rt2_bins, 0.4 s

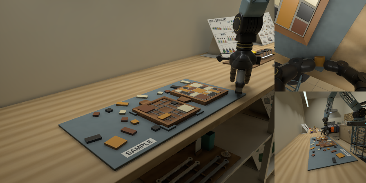R 506 -279 18, 1 0 -100, 14 -99 0, 15, tips 0 -22 158, 30 121 160, 0 16 160, -30 120 161. Camera 378 738 376, 50 -79 -35, -85 -52 -3

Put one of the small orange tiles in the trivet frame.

0 129 129 138 127 129 130 235 128 128 128 128 125 131 128 128 128 128 126 129
